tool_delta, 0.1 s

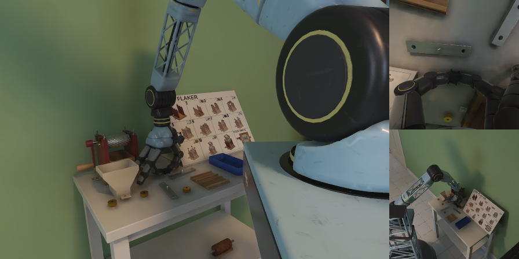R -121 350 875, 0 100 0, -72 0 -70, 19, tips 0 -23 158, 30 125 157, 0 19 161, -30 125 157. Base. Camera 1155, -1 22 98, 100 4 0

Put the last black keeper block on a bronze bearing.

R500500500500500500484t500503498i500493506m500493496r500493506 B500500500
